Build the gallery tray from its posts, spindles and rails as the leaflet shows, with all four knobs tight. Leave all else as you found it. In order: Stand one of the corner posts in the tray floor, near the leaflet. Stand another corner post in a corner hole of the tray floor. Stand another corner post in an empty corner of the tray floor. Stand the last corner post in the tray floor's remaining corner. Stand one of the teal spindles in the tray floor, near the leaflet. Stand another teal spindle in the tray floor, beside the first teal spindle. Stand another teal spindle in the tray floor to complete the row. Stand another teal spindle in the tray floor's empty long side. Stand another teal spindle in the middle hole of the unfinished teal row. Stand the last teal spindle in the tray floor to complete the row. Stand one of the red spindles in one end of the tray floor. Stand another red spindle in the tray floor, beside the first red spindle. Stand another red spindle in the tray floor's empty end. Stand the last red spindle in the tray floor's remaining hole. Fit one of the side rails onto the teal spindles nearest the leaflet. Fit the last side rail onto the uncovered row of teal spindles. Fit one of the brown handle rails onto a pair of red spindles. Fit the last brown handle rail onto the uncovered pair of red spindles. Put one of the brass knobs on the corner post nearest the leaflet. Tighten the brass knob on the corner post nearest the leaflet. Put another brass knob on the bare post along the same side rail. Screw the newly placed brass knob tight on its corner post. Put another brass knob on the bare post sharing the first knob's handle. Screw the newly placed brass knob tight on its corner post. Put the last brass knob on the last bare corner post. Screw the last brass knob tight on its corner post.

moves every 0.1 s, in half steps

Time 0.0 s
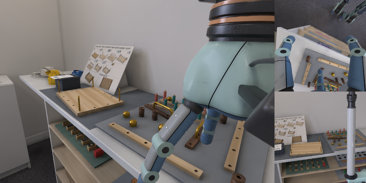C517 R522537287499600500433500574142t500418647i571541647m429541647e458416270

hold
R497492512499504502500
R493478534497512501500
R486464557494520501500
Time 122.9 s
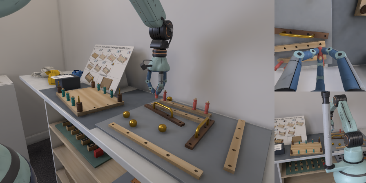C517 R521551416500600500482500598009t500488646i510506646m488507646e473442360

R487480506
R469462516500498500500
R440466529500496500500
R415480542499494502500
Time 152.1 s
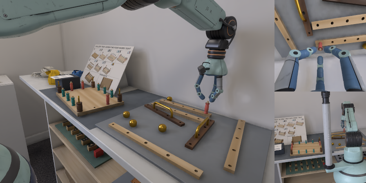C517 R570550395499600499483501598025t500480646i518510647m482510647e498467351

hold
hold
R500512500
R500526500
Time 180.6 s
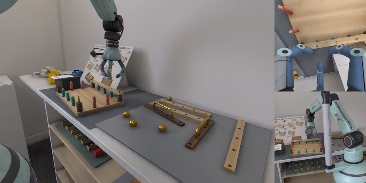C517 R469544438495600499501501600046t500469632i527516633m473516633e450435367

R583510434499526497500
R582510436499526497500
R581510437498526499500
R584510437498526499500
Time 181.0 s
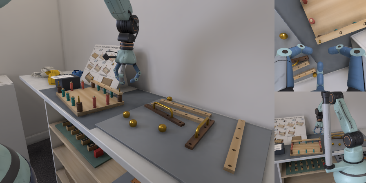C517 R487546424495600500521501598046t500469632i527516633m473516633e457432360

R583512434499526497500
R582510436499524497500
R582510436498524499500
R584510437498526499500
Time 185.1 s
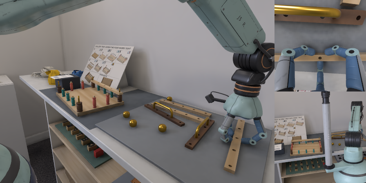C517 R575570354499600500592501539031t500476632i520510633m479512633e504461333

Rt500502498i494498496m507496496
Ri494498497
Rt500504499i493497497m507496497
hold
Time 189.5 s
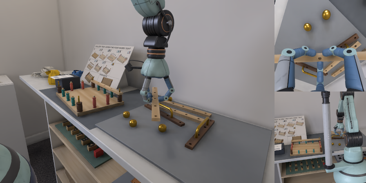C517 R513549380499600499560501580024t500479631i516506630m480511632e466424340

R403496539499476502500
R403496539501476503500
R403496539501476503500
R403498539501476503500
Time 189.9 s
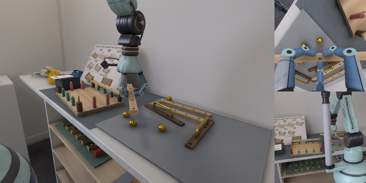C517 R489548389499600499542502591024t500479631i516506630m480511632e456420342

R405496540501476503500
R405496540499476502500t500503499i493503498m510493494
R405496540500476500500
R403496539502478501500
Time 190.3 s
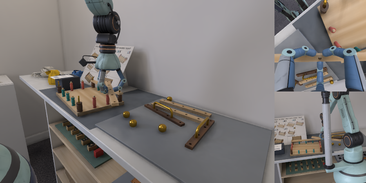C517 R471547397500600498527502596024t500480631i515506630m480511632e448419345

R403496539501478503500
R405496540501476503500
R404496542501476503500
R403496539501476503500
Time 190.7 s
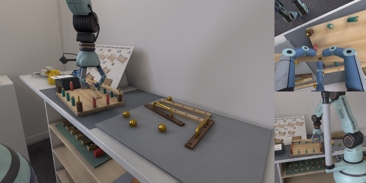C517 R447546407499600498507502600024t500480631i515506631m479511632e440419349

R403496539499476502500
R405496540499476502500
R406498541501478503500
R418502534501480503500
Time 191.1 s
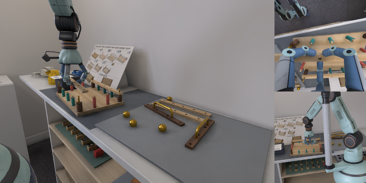C517 R426546416500600497490503599024t500480631i515506631m479511632e432421354

R431506528502482501500t500502499i494504498
R456514518502488501500
R479518511
R493514503
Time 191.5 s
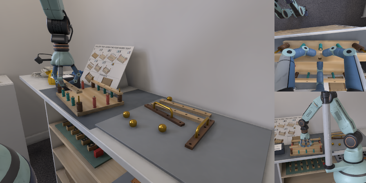C517 R418549420500600498483502598024t500480631i515506631m479511632e428424359

hold
R500500500
hold
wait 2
R500504500499500502500
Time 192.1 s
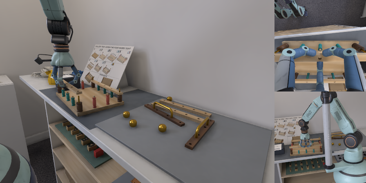C517 R418549420499600498483502598024t500480631i515506631m479511632e428424359

R499510502500500504500
R499512502500500504500
R500510500
R500508500
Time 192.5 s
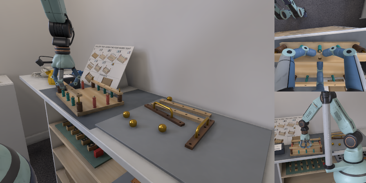C517 R417551420497600498483502598024t500480631i515506631m479511632e428425361

R500508500
hold
hold
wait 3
R500504500i494505499
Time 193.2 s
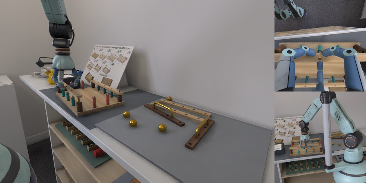C517 R417553420497600498483502598024t500480631i515506631m479511632e428426361

R500508500
R500508500
R499504502
R497502501
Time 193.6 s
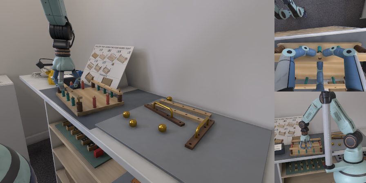C517 R417554420497600498483502598024t500479631i515506631m479511632e428426362

R498502499
R499502497i495505499
R501502498i495500497m510495495
R503502499
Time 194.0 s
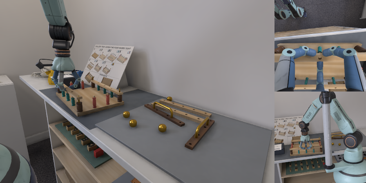C517 R417554420497600498483502598024t500480631i515506631m479511632e428426362

R502502501
R501502503
R498500503
R497500501
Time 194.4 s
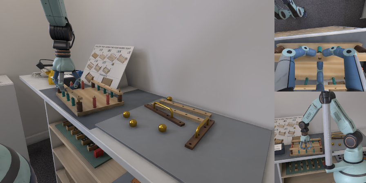C517 R417555420497600498483502598024t500479631i515506631m479511632e428427363

R497502498
R499502497
R502502497
R503502499t500503498
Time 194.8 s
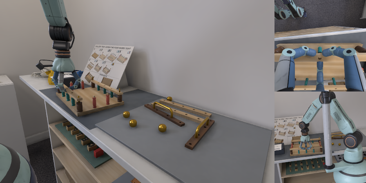C517 R417555419497600498483502598024t500479631i515506630m479511632e428427363

R502500501
hold
R499500502i495501498
hold
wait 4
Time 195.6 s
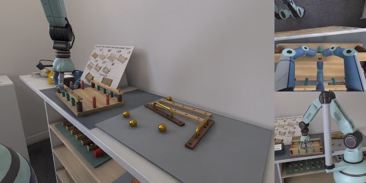C517 R417555420497600498483502598024t500480631i515506630m479511632e428427363

R500506500
R500514500
R500516500
R500514500499502502500
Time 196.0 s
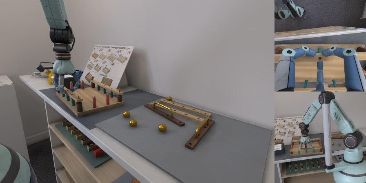C517 R417558420497600498483502599024t500480631i515506630m479511632e428428364

R500508500
R500504500
Ri495502498m510493494
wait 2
Rt500501499i497501499m505496497
R500500500t500500501i500500501m501500500
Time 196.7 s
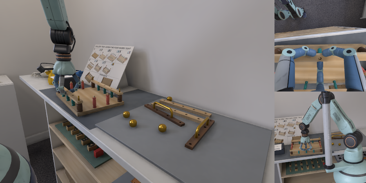C517 R417558420496600497484502599024t500480631i515505630m479511632e428429365

Rt500498500i502501500m498501500
Rt500495500i504502500m497502500
Rt500490501i511508501m492505501
Rt500490502i511509502m492505501
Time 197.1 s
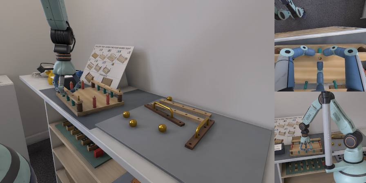C517 R417558420496600497484502599033t500475631i519507630m476513633e428429365

Rt500494501i508508502m497502500
hold
R503486499
R508464495500498500500
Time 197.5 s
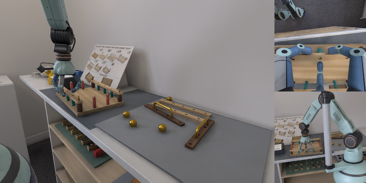C517 R417558420496600497484502599047t500469632i527515632m472516633e428428364

R527452486500494500500
R560454476500490500500
R584468467499488497500
R594488462499486497500
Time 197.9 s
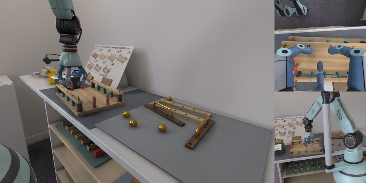C517 R429548415497600497477502597046t500469632i527515632m473515633e433422356

R597500461501486498500
R597504461501486498500
R598502459499486497500
R598504459499486497500
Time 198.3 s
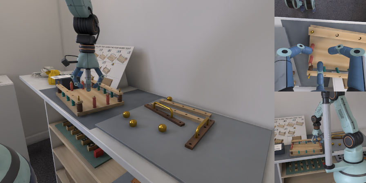C517 R448548407497600498468501595046t500469632i527515632m473515633e441420350

R597504461499486497500
R598504459499484497500
R598502459499484497500
R598502459499486497500
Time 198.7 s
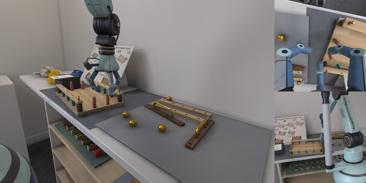C517 R472549397498600498456501590046t500469632i527515632m473515633e449419346

R600504461499486497500
R600504461501486498500
R599504462501486498500
R598502459499484497500
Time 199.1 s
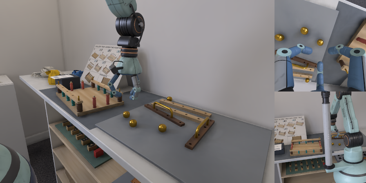C517 R493550388498600499447500585046t500469632i527515632m473515633e458421343

R600502461499484497500
R600504461499486497500
R597504461499486497500
R597502461501486498500
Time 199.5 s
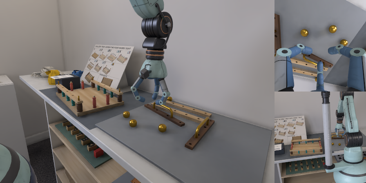C517 R515550379499600499437500578046t500469632i527515632m473515633e467425341

R597502461501486498500
R597502461499486497500
R598504459499484497500
R597508461501484498500
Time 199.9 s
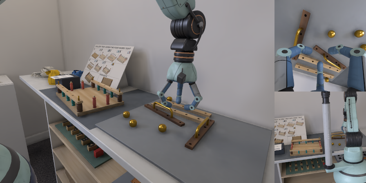C517 R533551371499600499430500571046t500469632i527515632m473515633e478431338

R587518467501488498500
R568532474499492497500
R543538484499494497500
R519536493
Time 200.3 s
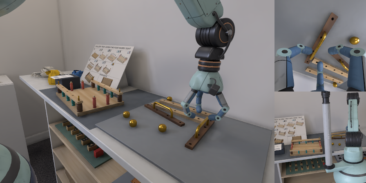C517 R551557364499600499424500565046t500469632i527515632m473515633e488439337

R504524498
R500510500500500500500
hold
hold
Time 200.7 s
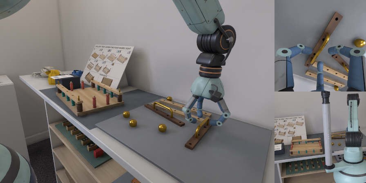C517 R552560363499600499423500564046t500469632i527515632m473515633e489441337

hold
hold
R500520500
R500538500
R500542500
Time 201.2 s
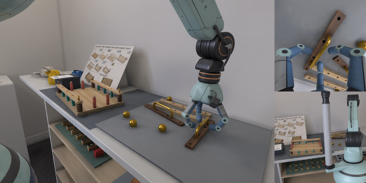C517 R552565363499600499423500564046t500469632i527515632m473515633e491443338

R500536500
R500524500
R500516500
hold
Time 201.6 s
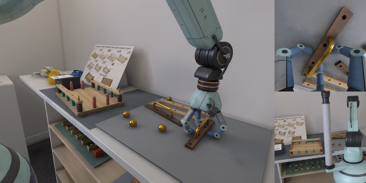C517 R552570363499600500423500564046t500469632i527515632m473515633e493447339

hold
hold
Rt500511500i490494500m510495500
hold
R500500500t500506500i491495500m509495500
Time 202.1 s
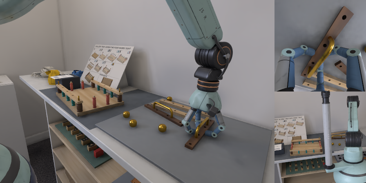C517 R552570363499600500423500564030t500477633i520512633m480512633e493447339

Rt500498500i499500500
Rt500500499i499499499m501498499
Rt500503498i497497497m503497497
Rt500505498i494496496m505497496
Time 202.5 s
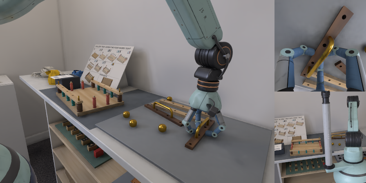C517 R552570363499600499423500564028t500476632i518511632m482511632e493447339

hold
Rt500506498i495496497m505496497
Ri496496498m503496498
Rm502496499
Ri498496499
hold
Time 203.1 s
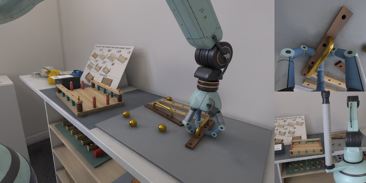C517 R552570363499600500423500564024t500476633i514510631m485510631e493447339

hold
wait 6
Rt500506497i499495499m501495499
hold
hold
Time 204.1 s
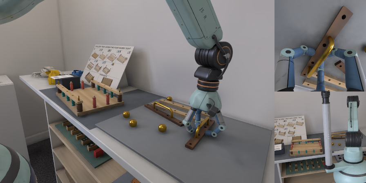C517 R551570363499600500423500564024t500476632i514510631m485510631e493447339

hold
R500498500
R500490500
R500482500
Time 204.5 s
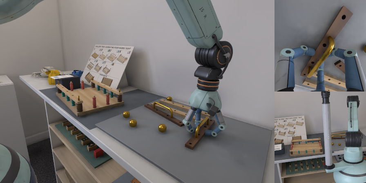C517 R551569363499600499423500564023t500476632i514510632m485510632e493446339

R500476500
R500472500
R500472500i501495498m499495498
R500480500i501495499m499495499
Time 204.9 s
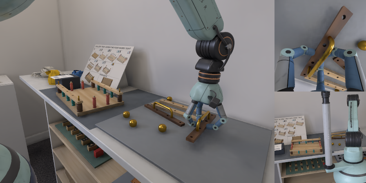C517 R551563363499600500423500564023t500476632i514510632m485510632e490443338

Rt500505497
Rt500505498i497497498m503497498
Ri497497497m503497497
hold
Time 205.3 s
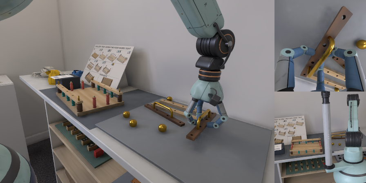C517 R552563363499600499423500564024t500476632i514510631m485510632e490443338

R495490504
R484470511
R463462526500502500500
R437468545
